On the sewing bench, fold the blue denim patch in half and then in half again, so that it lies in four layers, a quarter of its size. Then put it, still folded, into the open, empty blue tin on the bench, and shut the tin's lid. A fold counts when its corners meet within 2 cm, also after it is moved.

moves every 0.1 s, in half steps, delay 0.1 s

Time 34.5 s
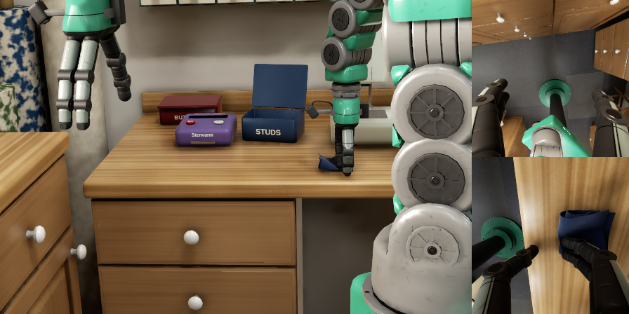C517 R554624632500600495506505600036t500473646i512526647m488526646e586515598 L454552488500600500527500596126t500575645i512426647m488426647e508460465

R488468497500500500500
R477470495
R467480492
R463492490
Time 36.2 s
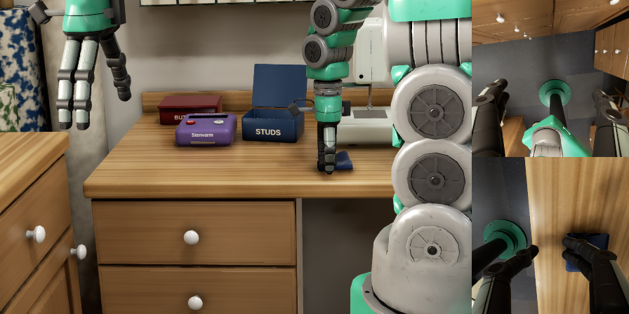C517 R544623631500600495505505600036t500473646i512526647m488526647e578516596 L454552488500600500527500596126t500575645i512426647m488426647e508460465

R501498510
R501500510
R501504508
R500510504
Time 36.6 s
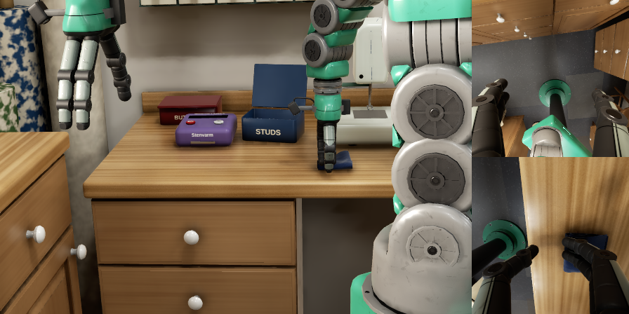C517 R544622633500600495505505600036t500473646i512526647m488526647e579516597 L454552488500600500527500596126t500575645i512426647m488426647e508460465

R500514502
R500514500
R500512500
hold
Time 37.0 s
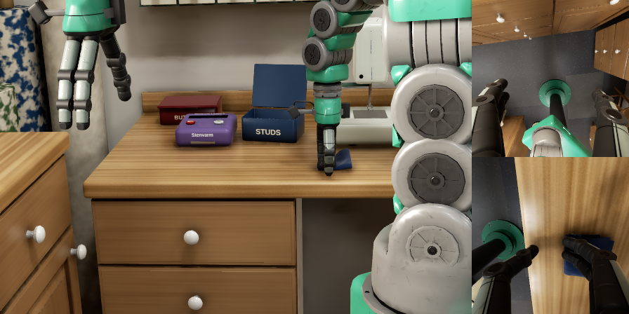C517 R544625633500600495505505600036t500473646i512526647m488526647e578518598 L454552488500600500527500596126t500575645i512426647m488426647e508460465

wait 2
Rm500501500
hold
R502500500
R502492500
R500480500
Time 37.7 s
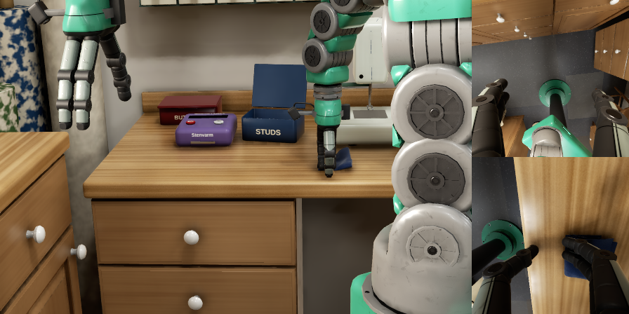C517 R544625633500600495505505600036t500473646i512526647m488526647e578518598 L454552488500600500527500596126t500575645i512426647m488426647e508460465

R498472498
R499470494
R499474492
R499480492
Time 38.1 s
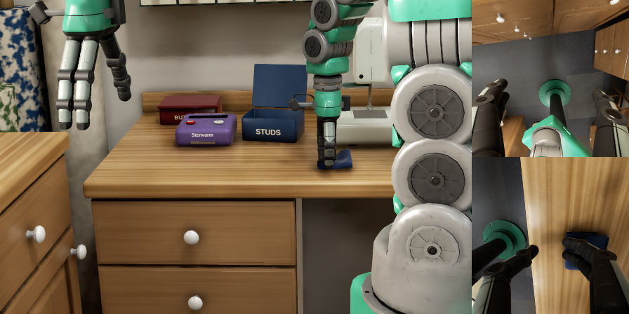C517 R544619632500600495505505600036t500473646i512526647m488526647e579514596 L454552488500600500527500596126t500575645i512426647m488426647e508460465

hold
hold
hold
R510500519498506500500
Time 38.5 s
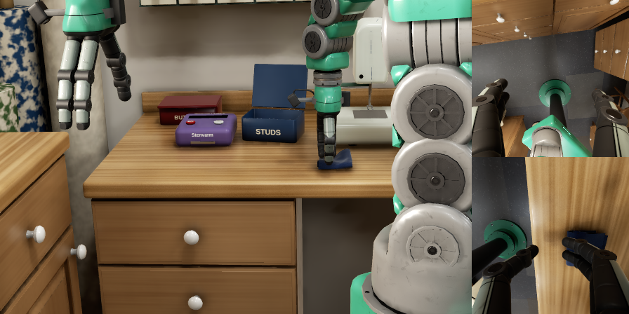C517 R544618632500600495505505600036t500473646i512526647m488526647e579513595 L454552488500600500527500596126t500575645i512426647m488426647e508460465

R516500534498510500500
R514506537500508500500
R505510530
R502518520
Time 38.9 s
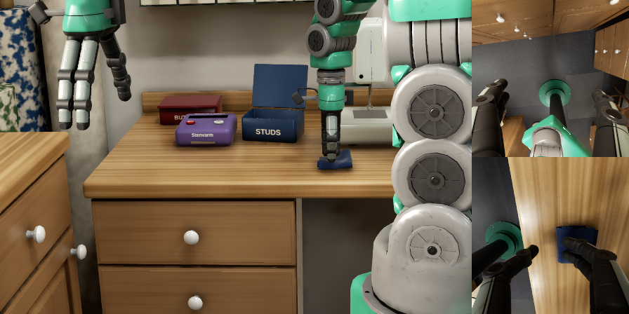C517 R547619638499600494510506599036t500473646i512526647m488526647e581516600 L454552488500600500527500596126t500575645i512426647m488426647e508460465

R501524508
R500522502
R500516500
R500508496
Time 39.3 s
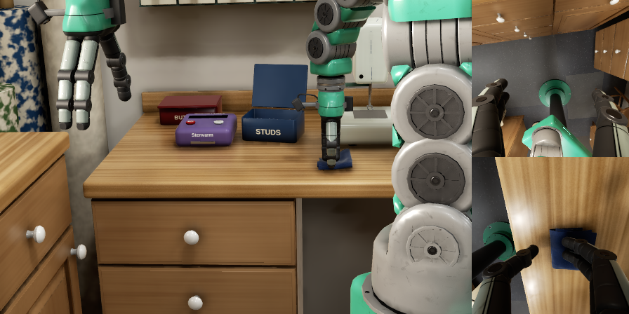C517 R547623639499600494510506599036t500473646i512526647m488526647e580519601 L454552488500600500527500596126t500575645i512426647m488426647e508460465

R499504492
R499500490
R499500490
R499500490
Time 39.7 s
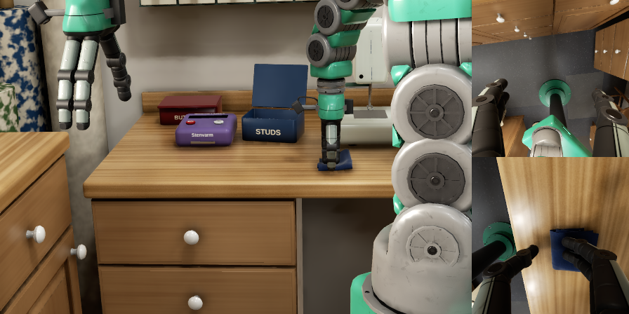C517 R547623638499600495510505599036t500473646i512526647m488526647e580518600 L454552488500600500527500596126t500575645i512426647m488426647e508460465

R499502490
R499508492
R500512496
R500510500
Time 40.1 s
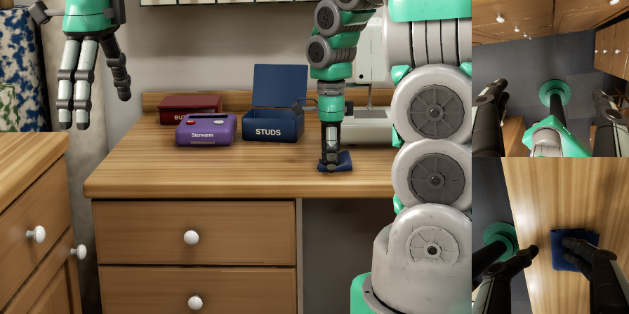C517 R546625636499600495510505599036t500473646i512526647m488526647e580518600 L454552488500600500527500596126t500575645i512426647m488426647e508460465

R500506500
hold
R500502498
R500494500
R500484500
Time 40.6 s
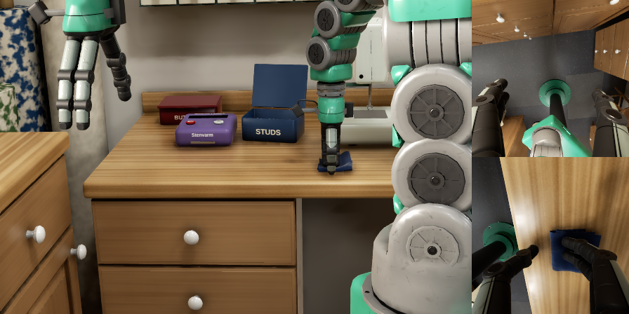C517 R546624636499600495510505599036t500473646i512526647m488526646e580518600 L454552488500600500527500596126t500575645i512426647m488426647e508460465

R500474496
R497468490
R490470481
R483478478
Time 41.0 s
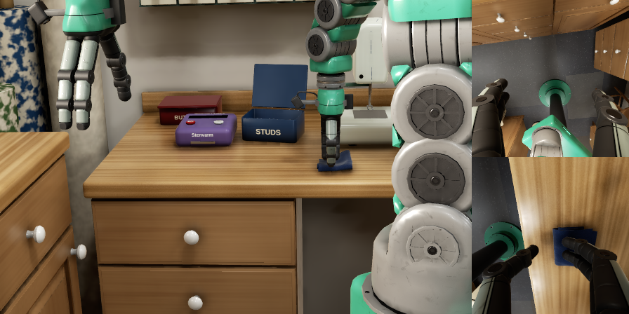C517 R546619634499600495510505599036t500473646i512526647m488526647e580514597 L454552488500600500527500596126t500575645i512426647m488426647e508460465

R486488484
hold
hold
hold
R503502510500502500500t500495500i500505500m500505500
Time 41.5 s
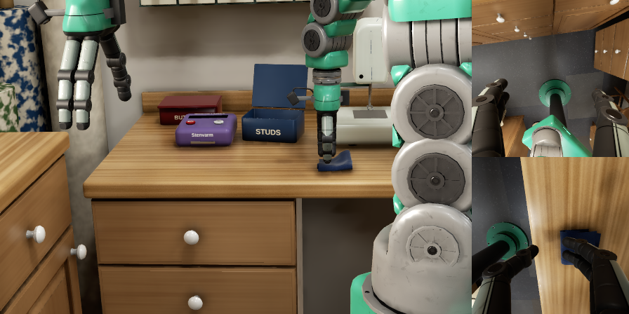C517 R544617632499600495510505599036t500473646i512526647m488526647e579513596 L454552488500600500527500596126t500575645i512426647m488426647e508460465

R504504520502504500500t500489500i500511500m500511500
R506504532504506500500
R506504538504508500500
R509504541504508500500t500497500
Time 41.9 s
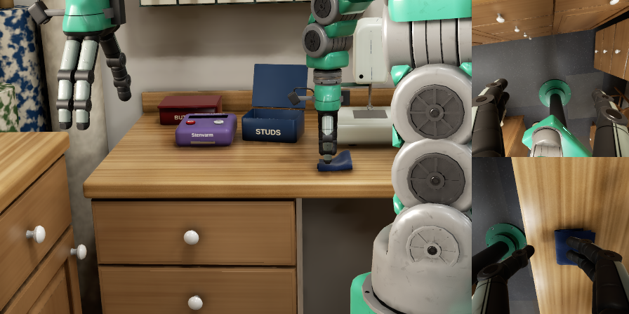C517 R545618637500600496514504599055t500463646i512535647m488535647e579515599 L454552488500600500527500596126t500575645i512426647m488426647e508460465

R509506539506508499500
R508514535
R507520527504504500500
R504524516502504500500
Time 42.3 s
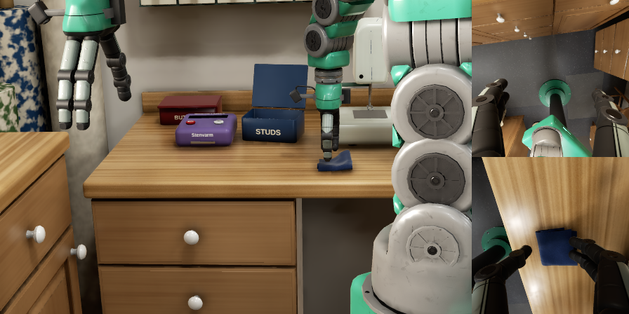C517 R546620645500600498518502598058t500462646i512537647m488537646e580519602 L454552488500600500527500596126t500575645i512426647m488426647e508460465

R499522506
R498520500
R500518500
R500514500
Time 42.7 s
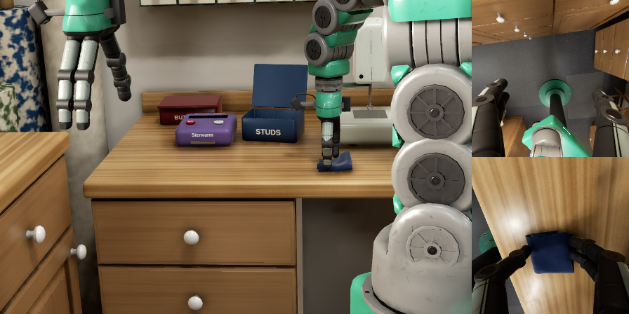C517 R546624646500600499520501598058t500462646i512537647m488537646e579522603 L454552488500600500527500596126t500575645i512426647m488426647e508460465

R500510498
R500506498
Rt500501499
Rt500505499i500497500m500497500
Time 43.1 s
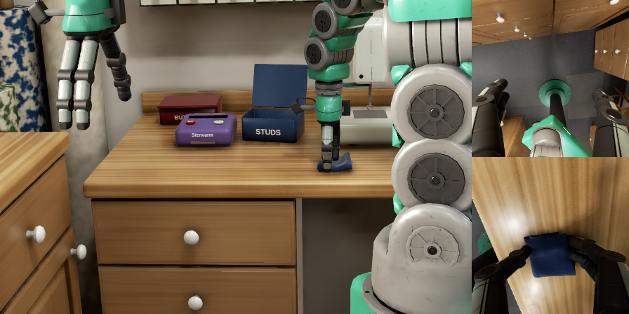C517 R546626646500600500520500598058t500462646i512537646m488537646e579522603 L454552488500600500527500596126t500575645i512426647m488426647e508460465

R502504498500500500500t500509499i500494500m500494500
Rt500513498i500490499m500490499
R500504498t500513498i500489499m500489499
Rt500510498i500490499m500490499
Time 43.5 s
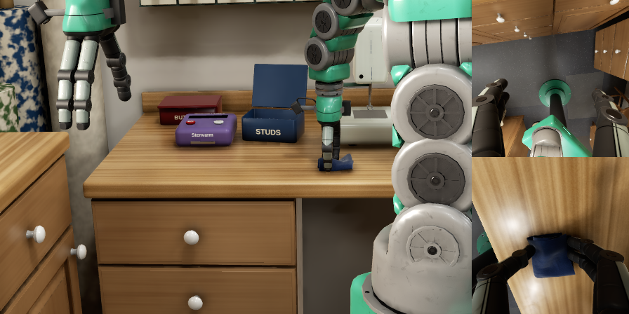C517 R547626646500600501520499598042t500472644i512531646m488531646e579522603 L454552488500600500527500596126t500575645i512426647m488426647e508460465

R500502498500500500500t500505499
Rt500499500i500498500m500498500
Rt500495502i500503501m500502501
Rt500492502i500505501m500505501
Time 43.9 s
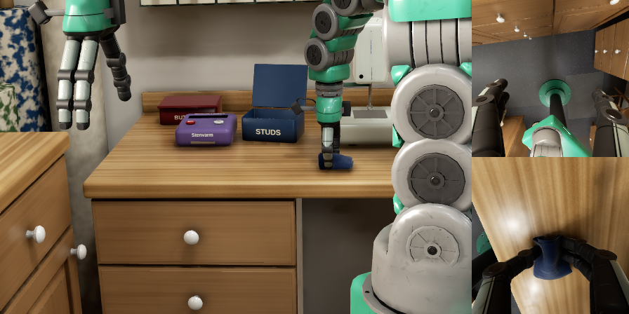C517 R547626646500600501520499598030t500477643i512524645m488524645e579522603 L454552488500600500527500596126t500575645i512426647m488426647e508460465

R500502500502500500500t500495502i500504501m500503501
R500502500i500503501m500503501
Rt500501501i500500501m500500501
Rt500504499i500497500m500497500
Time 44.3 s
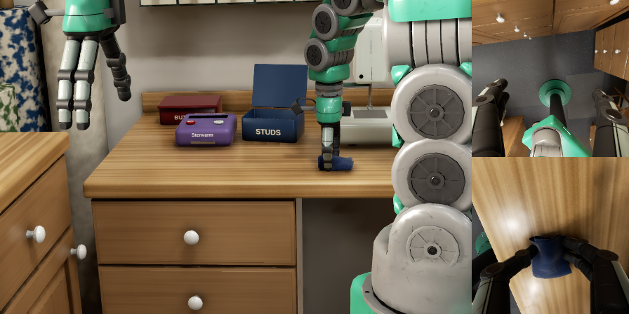C517 R547626646500600502520498598038t500472645i512527646m488527646e579522602 L454552488500600500527500596126t500575645i512426647m488426647e508460465

Rt500509498i500493499m500493499
R500502500t500512497i500490498m500490498
Rt500508498i500493499m500493499
Rt500503500
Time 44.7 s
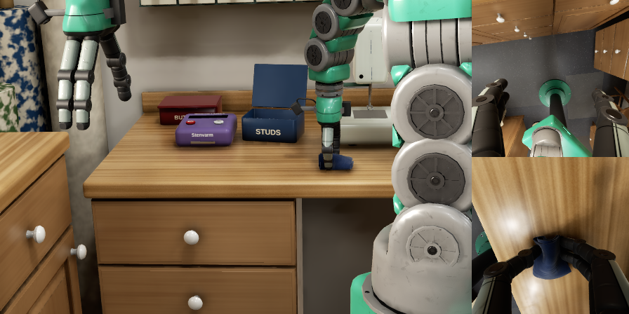C517 R547626646500600502520498598025t500479644i512521645m488522645e579522602 L454552488500600500527500596126t500575645i512426647m488426647e508460465

hold
Rt500498502i500501501m500500501
hold
Rt500498501
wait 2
R500500500496498500500t500497501i500503501m500503501
R500498500490498501500t500496501i500504501m500504501
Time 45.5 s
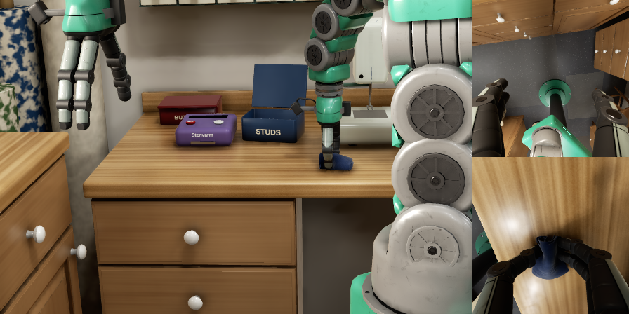C517 R547626646500600502520498598021t500480645i512519646m488519646e579522602 L454552488500600500527500596126t500575645i512426647m488426647e508460465

R500498498486500502500t500489501i500511501m500511501
R500498496482500502500t500496500i500504500m500505500
R498498498480500504500t500493500i500509500m500509500
R502498498478500505500t500496500m500506500
